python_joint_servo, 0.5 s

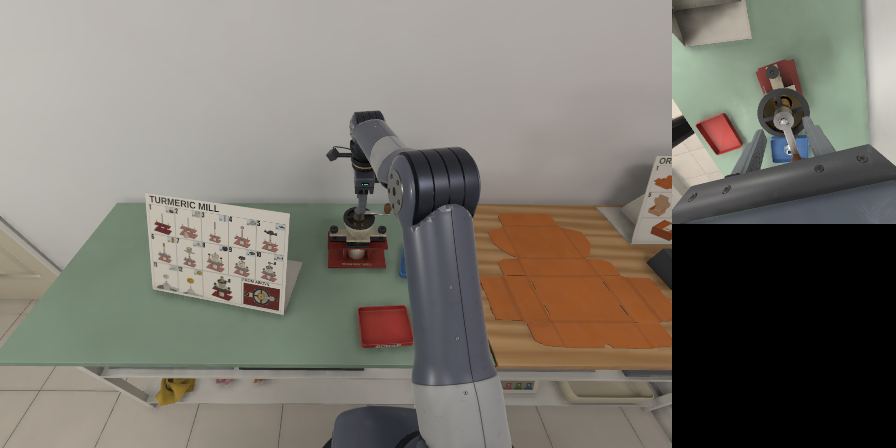R joints -15 54 45 0 81 -80, 646 157 239, 0 0 -100, 100 9 0, 54. Torso joints 573. Base. Camera 22 163 781, 70 7 -71, 11 -99 0
arm.servo_j([-0.261, 0.944, 0.785, 0.001, 1.409, -1.402])
arm.gripper.move(0.054)
torso.move(0.573)
base.move(0.000, 0.000, 0.000)

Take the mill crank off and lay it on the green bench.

arm.servo_j([-0.259, 0.984, 0.850, 0.009, 1.304, -1.415])
